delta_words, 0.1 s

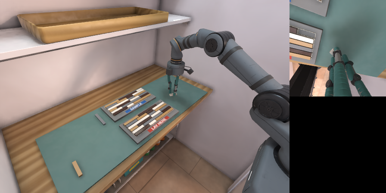R 204 536 757, 6 100 -7, -26 8 96, 24. Camera 612, 2 61 79, 100 -4 0

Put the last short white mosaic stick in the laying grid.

R left 30 down 1 near 16 tipnear 1 ccw 9 tipright 1 close 5
